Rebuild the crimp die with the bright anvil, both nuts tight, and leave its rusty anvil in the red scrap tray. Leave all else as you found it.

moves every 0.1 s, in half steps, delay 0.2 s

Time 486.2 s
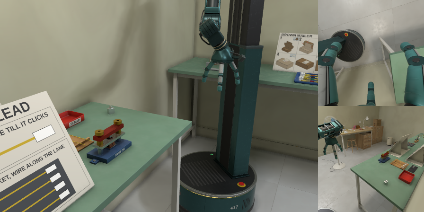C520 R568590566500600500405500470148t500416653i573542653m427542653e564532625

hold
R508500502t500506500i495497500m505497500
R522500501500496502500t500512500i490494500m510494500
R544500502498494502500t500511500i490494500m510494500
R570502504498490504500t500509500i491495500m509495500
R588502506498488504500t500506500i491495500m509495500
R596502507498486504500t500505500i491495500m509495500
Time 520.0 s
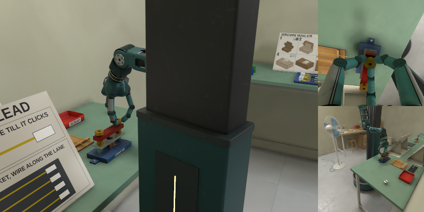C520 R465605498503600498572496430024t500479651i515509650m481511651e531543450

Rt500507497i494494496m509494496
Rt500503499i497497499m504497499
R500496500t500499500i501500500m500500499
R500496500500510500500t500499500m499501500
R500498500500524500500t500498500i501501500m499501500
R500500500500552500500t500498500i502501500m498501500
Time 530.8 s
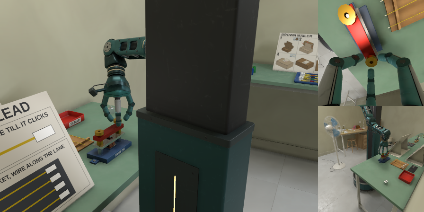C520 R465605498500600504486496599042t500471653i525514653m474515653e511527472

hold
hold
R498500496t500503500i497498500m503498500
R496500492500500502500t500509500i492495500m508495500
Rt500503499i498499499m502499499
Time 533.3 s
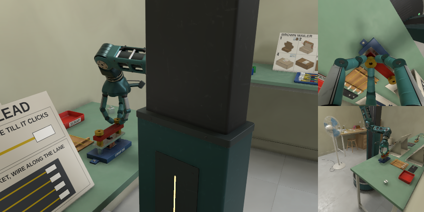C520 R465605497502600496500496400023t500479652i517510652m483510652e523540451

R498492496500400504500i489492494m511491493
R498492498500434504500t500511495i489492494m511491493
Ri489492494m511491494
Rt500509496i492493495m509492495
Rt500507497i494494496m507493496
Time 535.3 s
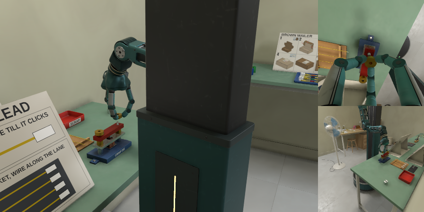C520 R467598495503600498571497429024t500479652i517510652m483510652e535544447

R571546444500510498500t500509496i491489494m510494495
R567554447500510500500i491489494
R558566455498508500500i491489494
R542574468i491489494
R521578483500502500500i491489494
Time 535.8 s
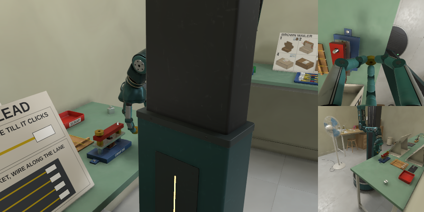C520 R484609481503600497565496424020t500481651i517510652m485509651e552546436

R508570496i491489494m510494494
R500548500i491489494m510493494
R500526500i491489494
R502516498i492489495m510493495
Ri488493495
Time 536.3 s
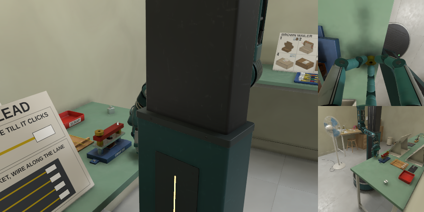C520 R488625478503600497564496423020t500481651i516509651m485509650e553546436

hold
hold
R502510498486500507500
R500504498477500513500
R498502498483500511500
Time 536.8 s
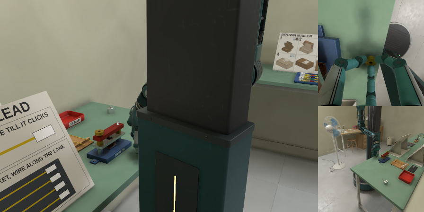C520 R488625478502600496564496423020t500480651i516509651m485508650e553546436

hold
R500502496498500502500
hold
R500502498
Rt500507497i491495496m508495496
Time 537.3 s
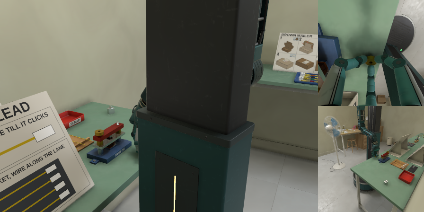C520 R488625478495599486564493424020t500480651i516509651m485508651e553546435

Rt500502499i497498499m503498499
R500500500t500499500i501500500m499500500
Rt500499500i501501500m499501500
R500498498t500498500i501501500m498501500
R500484498t500498500i502501500m497502500
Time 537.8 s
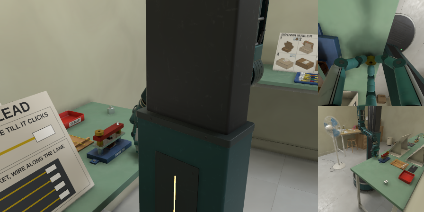C520 R488625478495599486564492424022t500479652i518510652m485509651e553546435

R500464500500502500500t500494500i505503500m493504501
R494436500500508500500t500488500i510506500m488507501
R486414499502518498500t500486501i513507501m485508502
R472414495502536498500m489507501
R460428494502554496500t500494500
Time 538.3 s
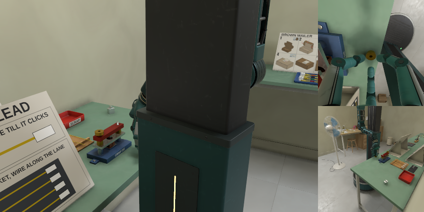C520 R487615478494599487561493421040t500470652i524514652m476514652e555546434

R452450496502564496500i503502500m497502500
R448468497504566494500t500499500
R448484495502566494500
R450492495502568494500
R450496495500568494500
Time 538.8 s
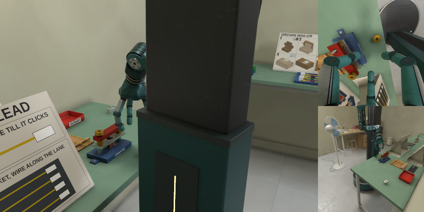C520 R476600476492599493513494401059t500462652i533519652m467519653e542546440

R448498495500566494500
R448500495500566494500
R450498495500566494500
R450498495498566496500
R454498496498564496500
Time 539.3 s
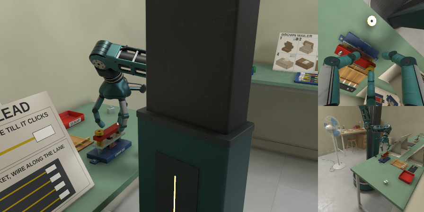C520 R462600475495600498452495413060t500462652i533519652m467519653e518539445

R464498498498550496500
R476500499498532498500
R490500499498516500500
hold
R500500500500500500500
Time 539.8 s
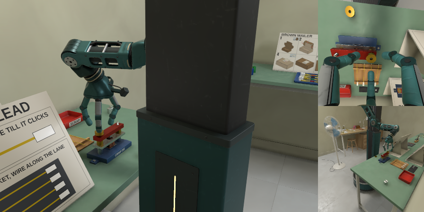C520 R452599474497600498418496443060t500462652i533519652m467519653e503530449

hold
hold
R500504500500510500500t500503500i498499500m503498500
R500508502500522500500t500508500i493496500m508496500
R500512502498530500500t500512500i490494500m511494500
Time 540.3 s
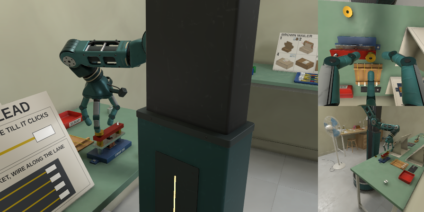C520 R452600474497600498417496444060t500462652i533519652m467519653e502530449

R500516500498532500500t500512500i490494500m511494500
R500522500500522500500t500512500i490494500m511494500
R498524500500510500500t500505500i490494500m505497500
R498516500t500505500i496498500m505497500
Rt500500499i498499500m504498500
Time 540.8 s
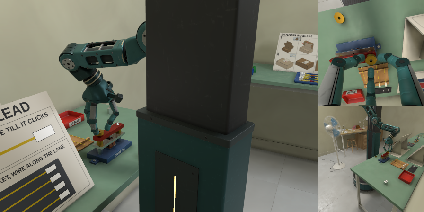C520 R452604475496600499407496464029t500478653i521512653m481511653e498526452

Rt500517492i482489489m520489489
Rt500531482i465480473m535480472
Rt500532481i463479470m536479469
Rt500527484i467481474m532481474
Rt500530481i463478469m535480470
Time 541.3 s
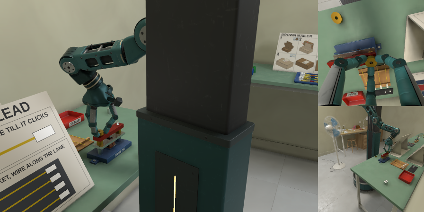C520 R452606475496600498406496465022t500481652i518510652m485509652e498525452

R500498498500498500500t500527484i466480474m531482475
R500498498500486500500t500531481i462478468m536479469
R500498498500470500500t500534477i459476462m540477463
R500498498500442502500t500537473i456474456m542476457
R500498498500418502500
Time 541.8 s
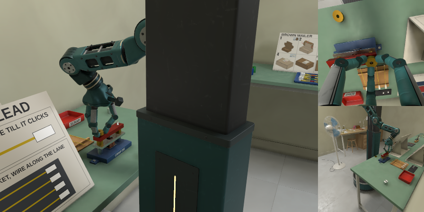C520 R452606475497600498411496455021t500481651i518510652m485509652e499526451

R500498498500406500500t500536474m542476458
R500498498500404500500t500536474i456474456
R500498498500404502500
R502498498502402502500
R502498498502402502500
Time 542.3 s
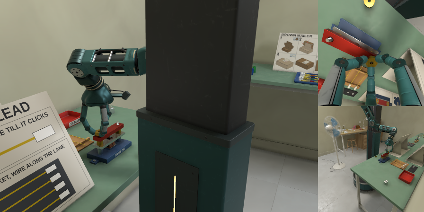C520 R452606475499600495473495404021t500482651i518510652m485509651e511535446

R502498500500404500500
R502498500500404500500
R502498500500404502500
R504498500500404502500
R502496502500410502500
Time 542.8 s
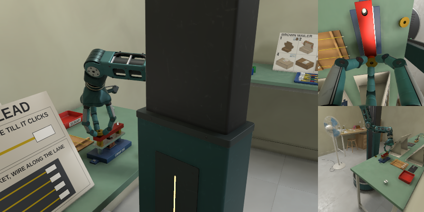C520 R452606474503600496558495418021t500482651i518510652m485509651e523541444

R502496504500444502500
R502496504500478502500
hold
hold
Rt500528483i463478470m535481471
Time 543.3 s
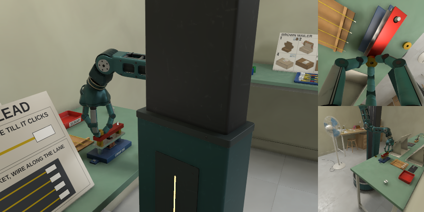C520 R452606474504600498587495450021t500482651i518510652m485509651e527542445

R502496504500504500500t500510496i485491493m514492493
R500496504500514500500t500499500i500500501m500500501
R500496504500532500500t500499500i501500500m499500500
R502498502500564500500t500499499i501501499m499500499
R502500502500592500500t500499499i501501499m499500499
R500500500500606500500t500495500i505503500m495503499
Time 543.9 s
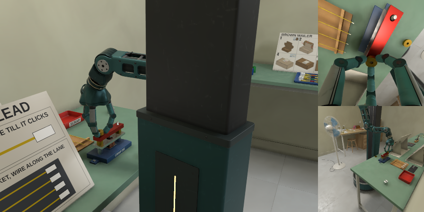C520 R452605474503600497577495436026t500479652i519511653m482510653e526542444

R498498500502612500500t500492500i506503500m492504499
R500500500502612498500t500493501m492504499
R500500500500612498500t500497501m496502500
R500500500500612500500
R500500500500612500500
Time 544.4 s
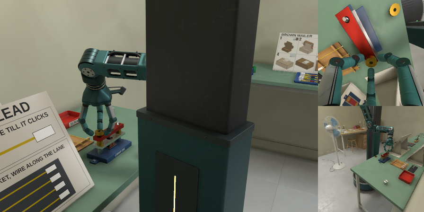C520 R452605475499600496488496401041t500471652i525514652m475515652e513536445

R500500500500612498500
R500498500498612498500
R500498500498612500500
R500498500500612500500
R500498500500612498500
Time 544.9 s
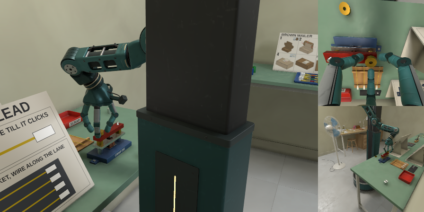C520 R452605474496600498408495461042t500471652i525515652m474515652e498526452

R500500500498612500500
R500500502498612500500
R502500502498612500500
R500500502500612502500
R500500500500610502500
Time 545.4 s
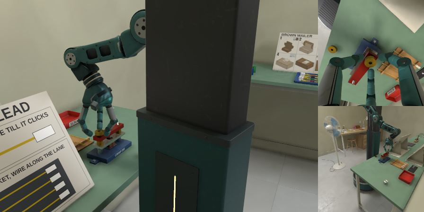C520 R452605475497600503420496560042t500471652i525515652m474515652e497522460

R500500500500610500500
R502500500500612500500
R502502500500612502500
R500502500500612502500
R500500500500612502500
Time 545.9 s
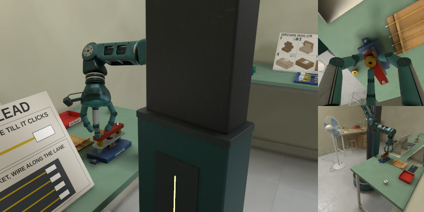C520 R452605475501600505511495599042t500471652i525515652m474515652e512533458

R502500500500612502500
R502500500502612500500
R500500500502612500500
R500500500502608502500
R500500500502602502500
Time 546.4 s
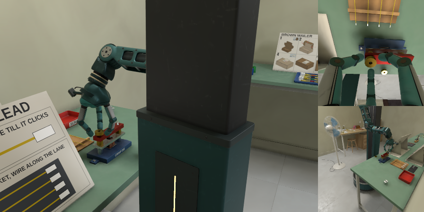C520 R452605475505600502592495540042t500471652i525515652m474515652e525541450

R498500500502570502500
R498500500500530502500
hold
hold
hold
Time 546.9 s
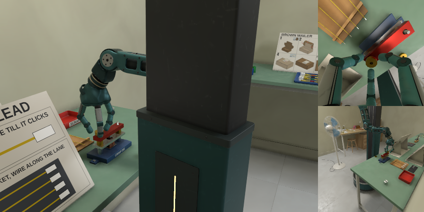C520 R452605475503600499598497479042t500471652i525515652m474515652e528542446

hold
R502500498500500498500
R504500500
R502500500
hold
hold
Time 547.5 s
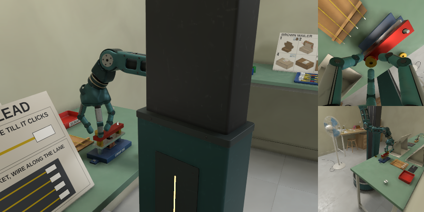C520 R452605475504600499598496479042t500471652i525515652m474515652e528542446

R500502500t500501500
R500502498500500502500t500507500i495497500m505497500
Rt500511500i490494500m509495500
R500500500500498500500t500507500m509495500
R500500500500486500500t500505500i496498500m504498500
R500500500500470500500t500499500i501500500
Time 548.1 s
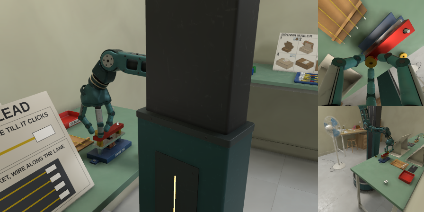C520 R452605474503600499598496479029t500479653i520511652m480512652e528542446

R500502500500440500500t500505498i494497497m504498498
R502502500500412500500t500509496i489493495m510494496
R500500498500398500500t500513494i485491492m513492493
R500500498500390500500i487492494
R502498500498388500500
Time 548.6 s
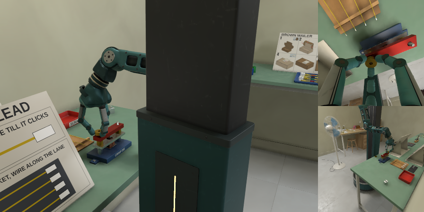C520 R452606475504600501595496531024t500479653i517510652m482510652e525541450

R502498500498388500500
R502498500500388500500
R502498502500388500500
R502498502500388498500
R502498502500388498500
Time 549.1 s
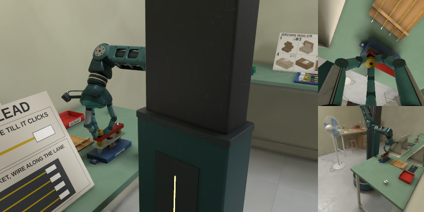C520 R452606474500600504522496598023t500480652i517510652m482510652e511533459

R500498502500390498500
R500498502500390498500
R500498502500388500500
R500498502500388500500
R500498502502388500500
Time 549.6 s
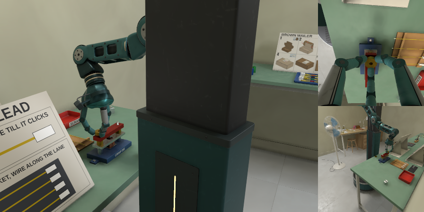C520 R452605474497600502427497568023t500480652i517510652m482510652e496522460

R500498502502388500500
R498498502502388500500
R498498502500388500500m512492494
R498498502500388500500m511492494
R498498500502388500500m511492494
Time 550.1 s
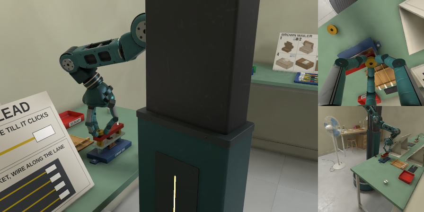C520 R452605474497600498404496471023t500480652i517510652m482510652e498526452

R498498500502388502500i488492493m511492494
R498498500502388502500i488492493m511492494
R498498500500388502500i488492493m511491494
R498498498500388500500i488492494m511491494
R498498498500388502500i488492494m511491494
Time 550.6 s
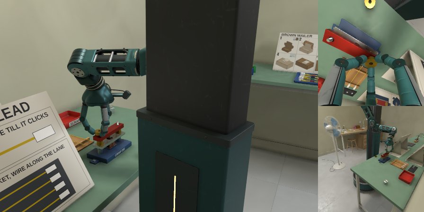C520 R452605475500600496477496403023t500480652i517510652m482510652e514537445

R498498498500388502500i488492494m511491494
R500498498500392502500i488492494m511491494
R500498498500396502500i488492494m511491494
R498498498500424502500i488492494m511491494
R500498498500466502500i488492494m511491494
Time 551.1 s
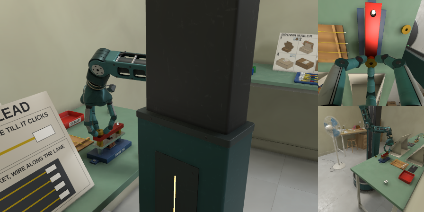C520 R452605475503600497571496430023t500480652i517510652m482510652e527542444

Ri488491493m511491493
Ri488491493m511491493
R500498498500500500500t500511496i489492494m511491494
Rt500505498i495496497m505496497
R500496500t500499500i500500501m500500501
R500496500500510500500i501500500m499500500
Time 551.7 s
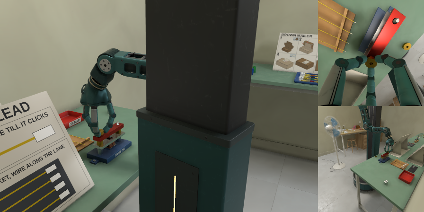C520 R452605475503600499587497450024t500480652i517510652m482510652e528543445

R500498500500524500500t500498500i501501500m499501500
R502502498500550498500t500498500i501501499m499501499
R502502498498582498500t500496499i502501499m497502499
R502500500500602498500t500493500i506504499m494503500
R500500502500610498500i506503500
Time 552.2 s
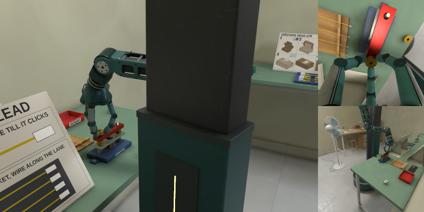C520 R452605474502600497563496422030t500477652i520511652m480512652e525542444

R498500500502612500500
R500500500502612500500
R502500500500612498500
R500500500500612498500
R500500500500612498500
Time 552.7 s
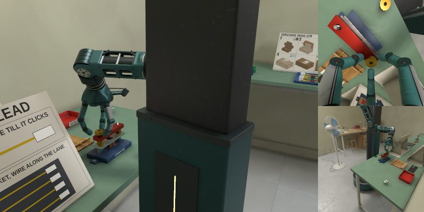C520 R452605475498600497465496406042t500471652i525515652m475515652e511535446

R500500500500612500500
R500498500498612500500
R502498500498612500500
R502498500498612498500
R502500500498610498500
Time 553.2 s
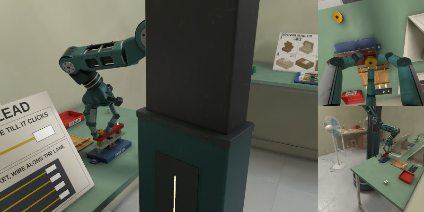C520 R452605474496600500402496483042t500471652i525515652m475515652e497524453

R500500502500612500500
R500500500500612500500
R500500500498612502500
R500500500500612502500
R500500500500612502500
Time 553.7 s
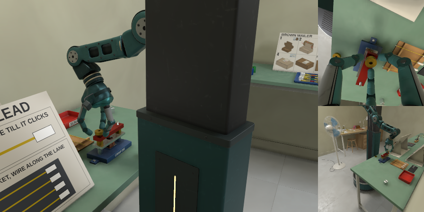C520 R452605474498600503435496576042t500471652i525515652m475515652e498523461

R500500500500612502500
R500500500500612502500
R502502502500612500500
R502502502500612500500
R502500502500612502500
